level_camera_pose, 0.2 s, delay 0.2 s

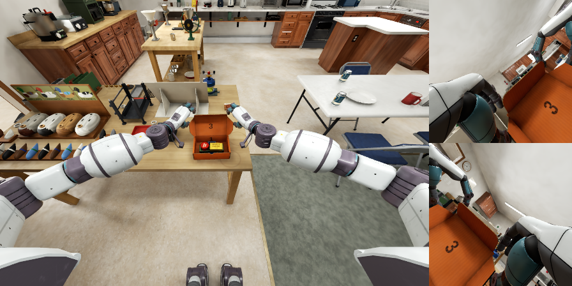R 104 532 633, -22 69 69, -42 -70 57, 50, tips 21 23 154, 30 93 154, 6 94 154. L -139 526 632, 18 68 71, -39 71 -59, 51, tips 21 -22 153, 30 -93 155, 6 -94 154. Base. Head 0 50. Camera 1534, 0 77 64, 100 0 0
R526633408478569569458430557050t500500500i500500500m500500500 L465632408518568571461571441051t500500500i500500500m500500500 B500500500 E500500

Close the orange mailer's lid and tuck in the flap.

R519632405478569569458430557050t501501500m500499500 L472631406518568571461571442050t500499500
